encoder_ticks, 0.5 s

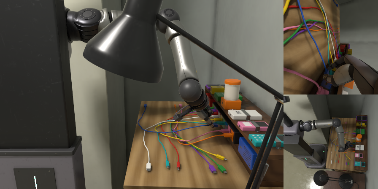R joints 129 79 -83 96 -58 83 -19, -17 -594 53, -4 -59 -81, 100 -7 0, 5, tips 12 28 104, 13 53 105, 6 37 53, -9 36 48. Torso joints 827. Base. Camera -808 -349 392, 96 1 -28, 0 -100 -1
3520,2947,1104,3139,1383,2994,1835,5,12,28,104,13,53,105,6,37,53,-9,36,48,827,0,0,2048

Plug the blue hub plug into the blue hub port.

3517,2971,1114,3070,1360,2974,1857,0,13,35,102,14,45,103,6,37,54,-9,35,48,827,0,0,2048
